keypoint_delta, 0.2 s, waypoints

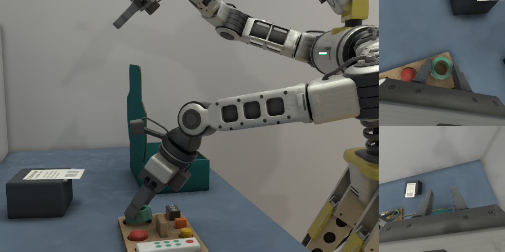R -189 -79 1252, -69 71 -17, -24 0 97, 39. L -96 285 825, -55 82 16, 28 0 96, 47. Base. Camera 329, 0 16 99, 100 0 0

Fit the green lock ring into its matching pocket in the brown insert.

R500500501500500500500500500 L500509499487492494493492513 B500500500
